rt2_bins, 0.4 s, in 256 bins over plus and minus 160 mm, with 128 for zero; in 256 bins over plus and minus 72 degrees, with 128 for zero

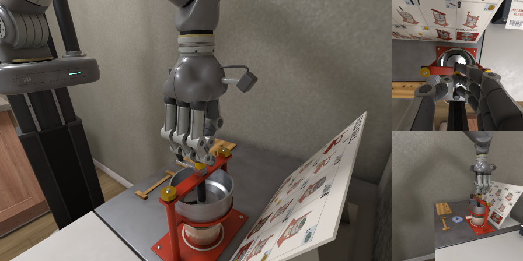R 676 163 226, 1 -3 -100, 15 -99 4, 0, tips 0 -10 176, 30 5 177, 0 10 178, -30 9 177. Base. Camera 943 -73 426, -69 59 -41, 67 74 -5

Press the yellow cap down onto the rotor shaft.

0 127 128 120 128 128 128 255 128 149 116 128 116 123 128 116 123 128 117 123 128 128 128
